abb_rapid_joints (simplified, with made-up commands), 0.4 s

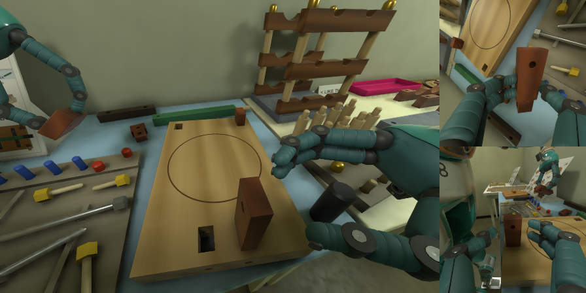R joints 28 71 -50 124 145 -37 -9, 270 -76 124, -9 97 -22, 99 10 3, 51, tips 0 -35 145, 12 33 146, -12 33 146. L joints 59 84 -55 115 106 -58 -12, 420 235 137, 11 -47 -88, -61 67 -43, 32, tips 0 49 146, 12 -1 141, -12 1 138. Torso joints 479. Base. Head 0 40. Camera 193 0 243, 77 0 -64, 0 -100 0
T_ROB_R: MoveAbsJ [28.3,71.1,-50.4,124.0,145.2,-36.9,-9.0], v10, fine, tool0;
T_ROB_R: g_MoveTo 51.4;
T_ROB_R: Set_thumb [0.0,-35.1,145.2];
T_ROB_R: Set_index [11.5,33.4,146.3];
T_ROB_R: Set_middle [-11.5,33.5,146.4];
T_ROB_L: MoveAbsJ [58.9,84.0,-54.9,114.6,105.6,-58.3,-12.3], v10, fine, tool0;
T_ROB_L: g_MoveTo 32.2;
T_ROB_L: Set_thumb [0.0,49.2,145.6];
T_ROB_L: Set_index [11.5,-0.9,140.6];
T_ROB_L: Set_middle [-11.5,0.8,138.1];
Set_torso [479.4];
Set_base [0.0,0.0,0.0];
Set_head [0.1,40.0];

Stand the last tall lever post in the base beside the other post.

T_ROB_R: g_MoveTo 51.7;
T_ROB_R: Set_thumb [0.0,-35.0,145.3];
T_ROB_R: Set_index [11.5,33.6,146.3];
T_ROB_R: Set_middle [-11.5,33.9,146.3];
T_ROB_L: MoveAbsJ [41.8,83.0,-49.7,122.4,127.6,-36.4,-4.9], v300, fine, tool0;
T_ROB_L: g_MoveTo 17.3;
T_ROB_L: Set_thumb [0.0,19.4,141.8];
T_ROB_L: Set_index [11.5,7.3,135.7];
T_ROB_L: Set_middle [-11.5,25.7,117.5];
Set_base [-0.1,0.2,0.0];
Set_head [0.1,39.9];
